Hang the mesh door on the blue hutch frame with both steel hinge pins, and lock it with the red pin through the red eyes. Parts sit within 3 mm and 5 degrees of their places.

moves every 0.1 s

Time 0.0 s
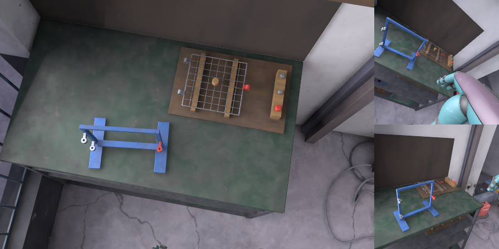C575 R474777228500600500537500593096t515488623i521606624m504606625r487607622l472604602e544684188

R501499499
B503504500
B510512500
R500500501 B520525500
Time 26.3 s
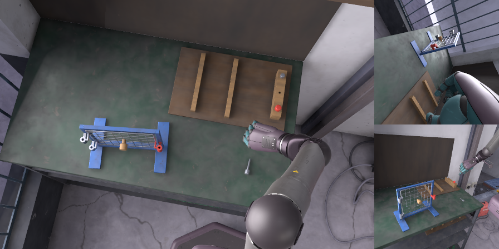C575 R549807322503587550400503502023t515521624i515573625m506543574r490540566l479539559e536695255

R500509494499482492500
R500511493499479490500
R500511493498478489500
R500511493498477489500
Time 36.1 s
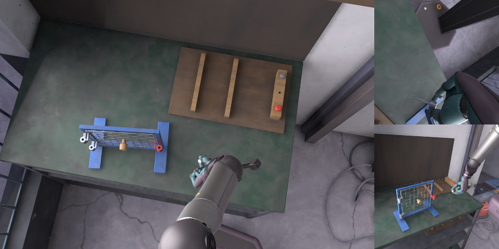C575 R508825304467568566498569428004t515532625i516558625m507544567r490541560l479540554e498699244

R459485497497518519500
R458485497497518519500
R456486498497519519500
R455486498497519518500
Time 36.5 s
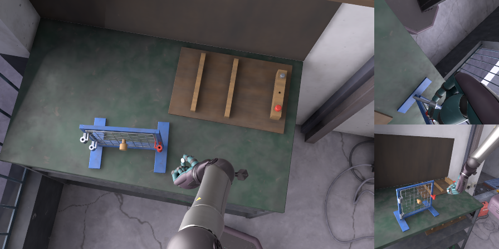C575 R493820304467562571466562430004t515532625i516558625m507544567r490541560l479540554e501696241

R453486499498519518500t502507498r499501499
R452486499499519518500t502508498i501493498m500501499l500501499
R451486500499519519500t502509497i501492497m500501498r500501498l500501498e496498491
R450486500499519519500t501510497i501490497m500501497r500501498e492500491
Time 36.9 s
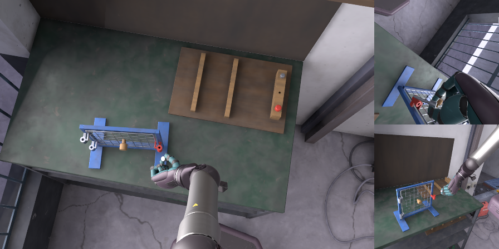C575 R478816305471558576440551438004t516533624i516558625m507545566r490542559l478541553e501694237

R449487501500518519500t501511497i502489497r500501498l500500498
R447487502500519518500m500500498r500501498
R447487502501519518500i502489496
R445487503501519518500l500501499
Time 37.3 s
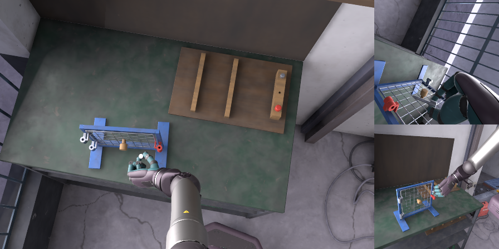C575 R464812306476554581422539451003t516533624i516558626m507545563r490543557l478541551e498695234

R445487503501519518500
R444486504501520518500
R442486505501520517500e468514477
R442485506501521516500e465517472
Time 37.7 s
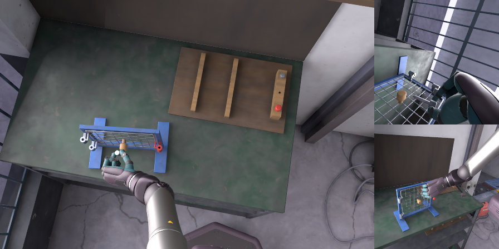C575 R444808308485549586406520472003t516533624i516557625m507545563r490543556l478542551e490698230

R441484507501521515500e466518473
R442484508500521514500e470518477
R445484510500521513500e473518482
R455487514500517511500e477518492
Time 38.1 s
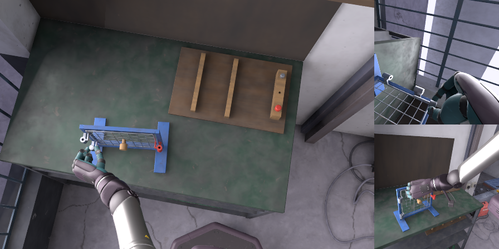C575 R426803311498548588400505495003t516533624i516557625m507545563r490543556l478542551e481703222

R466491518500513508500e482516501
R481495521e488513509
R492498522500504502500t500510497i501491497e493509513
R498499516t500506498i501494498e497506511
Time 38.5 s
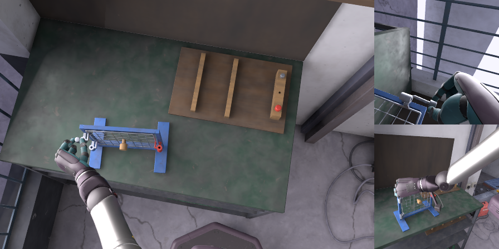C575 R417801317505548588400498507003t516533624i516557625m507545563r490543556l478542551e476707223

R501500509t499505499i500496499m500500501r500500501l501499502e498503507
Rm500499502r500499502e499502503
Rm500499503l501499502
Ri501494498r500499502
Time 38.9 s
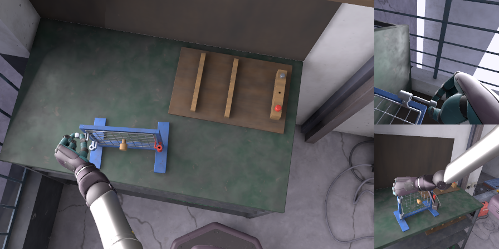C575 R417801319505548587400498507004t515533625i516558626m507544565r490542558l478541552e476708225

hold
hold
hold
R502499500
hold
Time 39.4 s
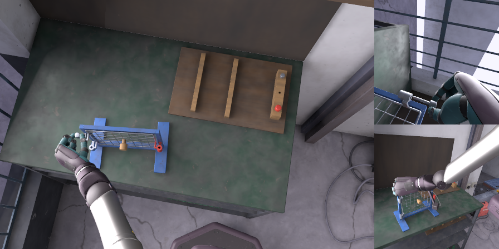C575 R417801319505548588400498507004t515532625i516558625m507544566r490542559l479541553e476708225

hold
hold
R501499499501500499500
R501500499
R501502499501500498500
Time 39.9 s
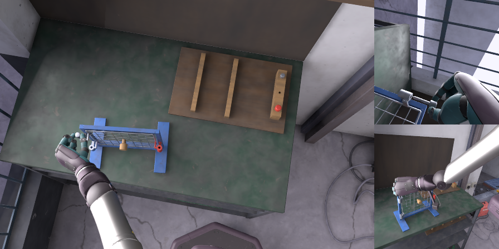C575 R418801319506548588400499507004t515532625i516558625m507544566r490542559l479541553e476708225

R501503500501500499500
R501505500
R501507500
R501512499
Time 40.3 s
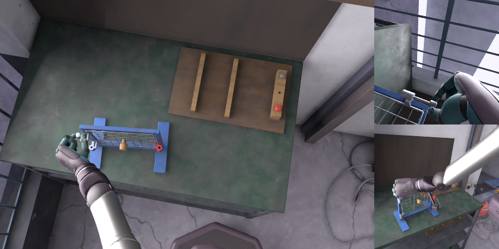C575 R418803319506547588400499507004t515532625i516558625m507544566r490542559l479541553e475709225

R501516499
R501519499
R501519500
R502518500
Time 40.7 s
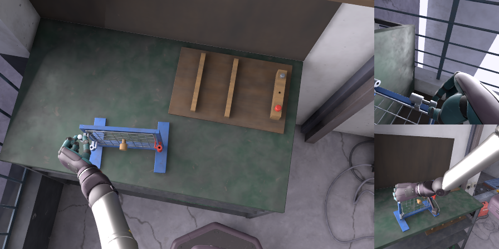C575 R418809319506547588400500507004t515532625i516558625m507544566r490542559l479541553e472712226

R501515499
R501510499
R501507499
hold
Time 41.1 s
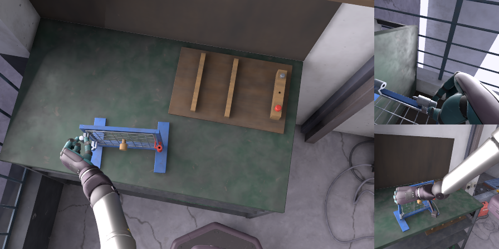C575 R418813319506547588400500507004t515532625i516558625m507544566r490542559l479541553e470715227

hold
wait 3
Rt501503499i500498499
R501498499t501500500i500500501
Rt500498500i500502500
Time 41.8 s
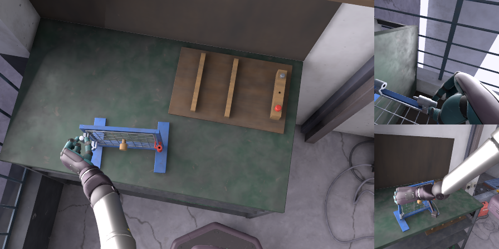C575 R418813319506547588400500507005t515532625i516559626m507544566r490542559l479541553e470715227

R501497499t500496500i500504500
R502492494t500490500i500511499m500500502r500500502l500500501
R505486489t500490500i499513500r500499504l500499504
R515477488501501500500t500494500i499509500m500500502r500499505
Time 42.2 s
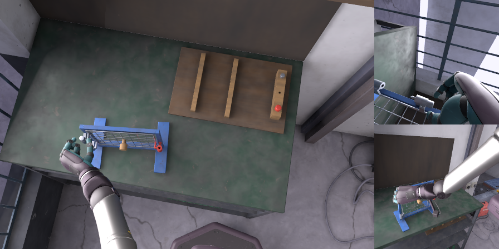C575 R418810317506547588400499507020t515522625i515570626m507544568r490541562l478540555e471713226

R527470491501502500500m499500506r500499504l500500503e526472493
R541464499501503500500l500500502e537465502
R552463506501503500500m500499504r500500502
R561468513m500500502
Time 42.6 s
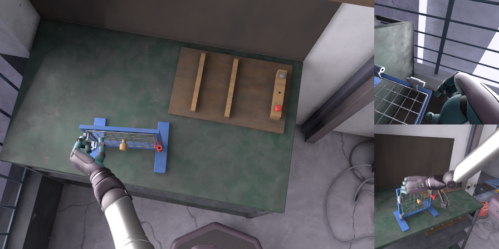C575 R431799317508546589400499510021t515521625i515572626m506543573r490540565l478540558e481703225

R565475517501500500500l500500501
R568486521501499500500
R569495523502498500500
R570503525501497499500l501499501
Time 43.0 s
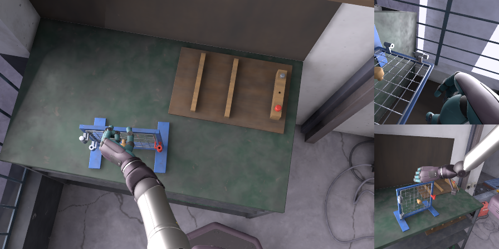C575 R452795324508544589400499509021t515521625i515572626m506543574r490540566l478540559e494696231

R570508525
R570511526500498500500
R569513526501499500500
R569514527
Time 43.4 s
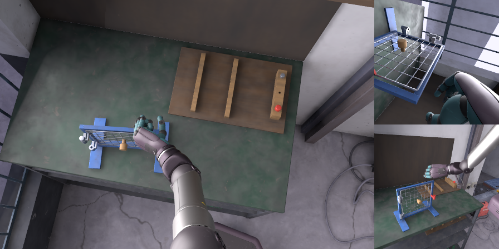C575 R474798332506544590400500506021t515521625i515572626m506543574r490540566l479539560e502695242

R568515526
R568516527
R568516527501501500500e513518539
R568517527
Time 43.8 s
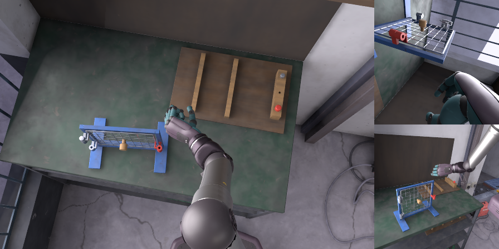C575 R495803341506543590400500507021t515521625i515572626m506543574r490540566l479539560e507699254

R567518526
R567519527501501500500
R566521527
R566523527
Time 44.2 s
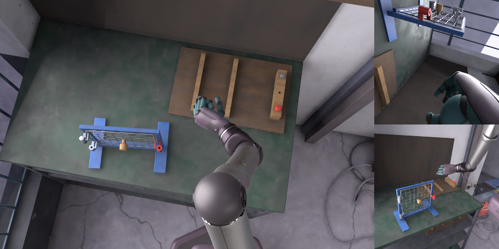C575 R516810350507542590400500508021t515521625i515572626m506543574r490540566l479539560e513707267

R565525527
R564526526
R564527526
R564527526e532541535
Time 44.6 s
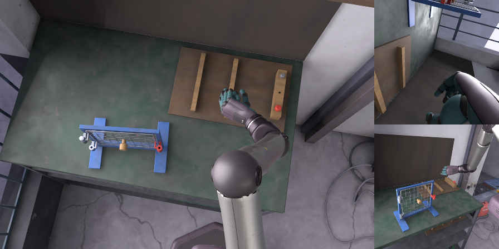C575 R534817358507542590400500508021t515521625i515572626m506543574r490540566l479539560e523718280

R564528527
R563529527
R563529527
R563530526
